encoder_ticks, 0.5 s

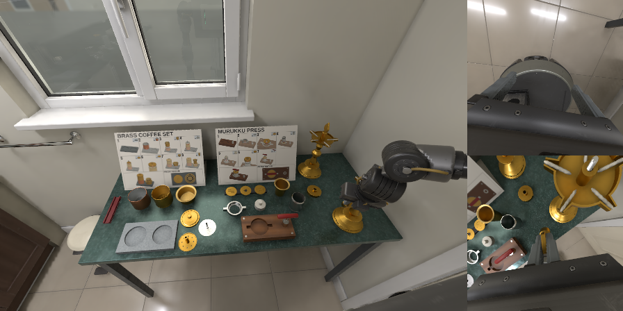R joints 88 76 -111 124 -66 -35 -13, 405 -498 1039, 31 -21 -93, -55 -84 1, 8. L joints -17 10 -28 26 1 0 -73, 16 311 522, 11 -2 -99, 97 -21 11, 110. Torso joints 922. Base. Camera 131 -18 1622, 71 -16 -69, -22 -98 0
3045,2912,782,3460,1297,1652,1904,8,1857,2163,1728,2339,2062,2049,1222,110,922,0,0,2048

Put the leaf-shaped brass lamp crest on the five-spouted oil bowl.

3191,3024,915,3432,1160,1924,1507,0,1858,2163,1728,2339,2061,2048,1222,110,922,0,0,2048
